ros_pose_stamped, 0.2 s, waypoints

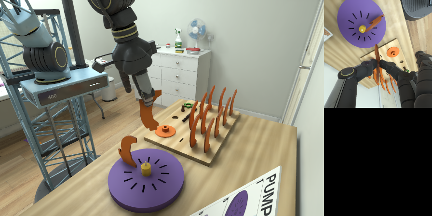R 657 56 253, 3 26 -97, -91 41 9, 0, tips 0 -12 175, 30 100 174, 0 10 178, -30 100 174. Camera 1031 -283 475, -60 66 -46, 74 67 -1
pose: {position: {x: 0.6569, y: 0.0559, z: 0.2525}, orientation: {x: -0.532, y: 0.837, z: 0.103, w: 0.081}}
gripper: {position: 0.0000}
thumb: {thumb_x: 0.0000, thumb_y: -0.0122, thumb_z: 0.1753}
index: {index_x: 0.0303, index_y: 0.1002, index_z: 0.1744}
middle: {middle_x: 0.0000, middle_y: 0.0099, middle_z: 0.1777}
ring: {ring_x: -0.0303, ring_y: 0.1002, ring_z: 0.1744}

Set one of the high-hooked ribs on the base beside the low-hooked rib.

pose: {position: {x: 0.6489, y: 0.0054, z: 0.2774}, orientation: {x: -0.442, y: 0.888, z: 0.094, w: 0.091}}
thumb: {thumb_x: 0.0000, thumb_y: 0.0018, thumb_z: 0.1693}
index: {index_x: 0.0303, index_y: 0.0995, index_z: 0.1748}
middle: {middle_x: 0.0000, middle_y: -0.0129, middle_z: 0.1667}
ring: {ring_x: -0.0303, ring_y: 0.0995, ring_z: 0.1748}
